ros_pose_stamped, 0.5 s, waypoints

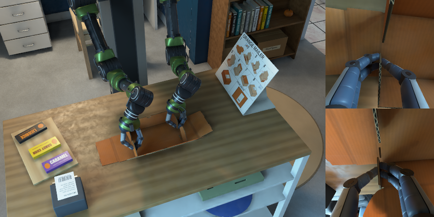R 724 -175 55, 29 0 -96, -2 100 -1, 0, tips 0 -8 144, 12 6 145, -12 6 146. L 642 56 25, 8 0 -100, 1 -100 0, 0, tips 0 7 144, 12 -7 146, -12 -6 145. Base. Camera 1705 -360 1241, -68 22 -70, 33 94 -2
right_pose: {position: {x: 0.7241, y: -0.1753, z: 0.0551}, orientation: {x: -0.010, y: 0.989, z: -0.002, w: 0.147}}
right_gripper: {position: 0.0000}
right_thumb: {thumb_x: 0.0000, thumb_y: -0.0077, thumb_z: 0.1439}
right_index: {index_x: 0.0115, index_y: 0.0059, index_z: 0.1453}
right_middle: {middle_x: -0.0115, middle_y: 0.0060, middle_z: 0.1456}
left_pose: {position: {x: 0.6420, y: 0.0560, z: 0.0248}, orientation: {x: -0.999, y: -0.007, z: -0.039, w: 0.000}}
left_gripper: {position: 0.0000}
left_thumb: {thumb_x: 0.0000, thumb_y: 0.0071, thumb_z: 0.1437}
left_index: {index_x: 0.0115, index_y: -0.0072, index_z: 0.1463}
left_middle: {middle_x: -0.0115, middle_y: -0.0057, middle_z: 0.1455}
base: {forward: 0.0000, left: 0.0000, turn_left: 0.000}

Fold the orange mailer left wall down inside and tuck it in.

right_pose: {position: {x: 0.7069, y: -0.1767, z: 0.0409}, orientation: {x: -0.010, y: 0.965, z: 0.000, w: 0.260}}
right_thumb: {thumb_x: 0.0000, thumb_y: 0.0155, thumb_z: 0.1308}
right_index: {index_x: 0.0115, index_y: -0.0155, index_z: 0.1338}
right_middle: {middle_x: -0.0115, middle_y: -0.0170, middle_z: 0.1326}
left_pose: {position: {x: 0.6421, y: 0.0555, z: 0.0188}, orientation: {x: -0.999, y: -0.007, z: -0.044, w: 0.000}}
left_thumb: {thumb_x: 0.0000, thumb_y: -0.0180, thumb_z: 0.1287}
left_index: {index_x: 0.0115, index_y: 0.0147, index_z: 0.1342}
left_middle: {middle_x: -0.0115, middle_y: 0.0172, middle_z: 0.1340}
base: {forward: -0.0003, left: -0.0005, turn_left: 0.000}
